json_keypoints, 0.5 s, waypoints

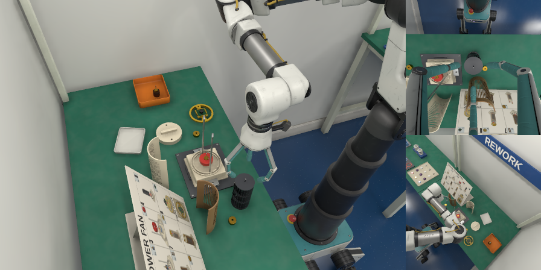R 408 -18 189, 1 0 -100, 46 89 0, 72, tips 0 -42 199, 36 21 199, -37 21 199. Base. Camera 701 428 979, -20 -60 -78, -96 29 3
{"arm": {"points": [407.1, -18.3, 309.0, 386.7, -58.8, 188.8, 428.8, 22.6, 189.2], "thumb": [0.0, -42.1, 199.1], "index": [36.2, 21.4, 199.0], "middle": [-36.7, 21.4, 199.2]}, "base": [0.0, 0.0, 0.000]}

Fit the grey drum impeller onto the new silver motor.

{"arm": {"points": [407.8, -18.1, 247.8, 386.8, -58.8, 127.7, 428.9, 22.8, 127.9], "thumb": [0.0, -41.8, 199.0], "index": [36.8, 21.7, 199.0], "middle": [-37.6, 21.9, 199.2]}, "base": [0.0, 0.2, 0.000]}
